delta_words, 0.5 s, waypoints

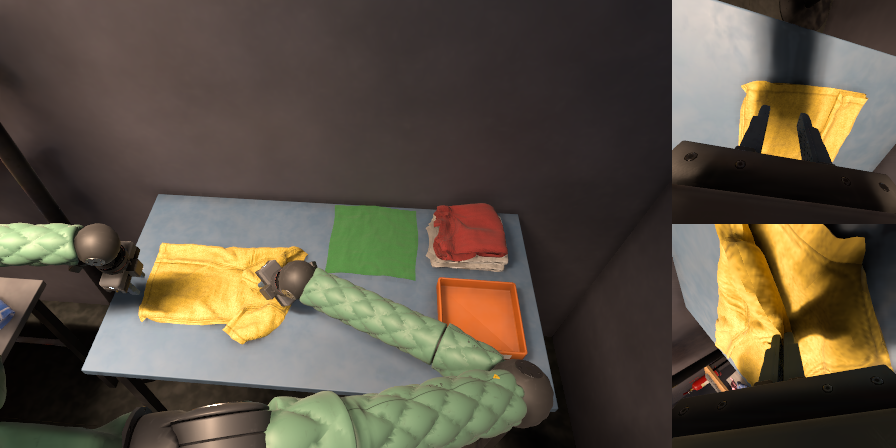R -201 1067 665, -51 76 40, 58 65 -50, 3. L -504 996 632, 2 98 17, 9 -17 98, 35. Base. Camera 1097, -1 77 63, 100 1 0

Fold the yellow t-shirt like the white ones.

R left 3 up 5 away 3 tipaway 0 open 17 L right 0 B500500500
